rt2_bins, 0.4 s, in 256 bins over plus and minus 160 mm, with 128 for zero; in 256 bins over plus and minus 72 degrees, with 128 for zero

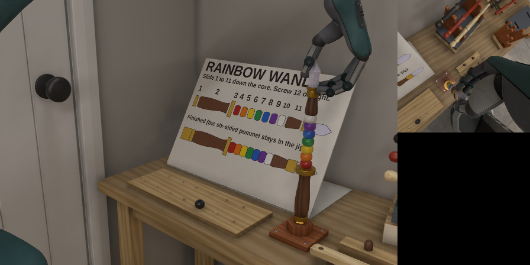R 607 -272 298, 15 58 -80, -17 -78 -60, 20, tips 11 29 124, 23 62 124, 6 67 126. Camera -128 -325 434, 90 32 -31, 33 -94 0

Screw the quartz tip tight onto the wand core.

0 126 130 129 128 128 46 242 129 128 128 128 128 128 128 128 128
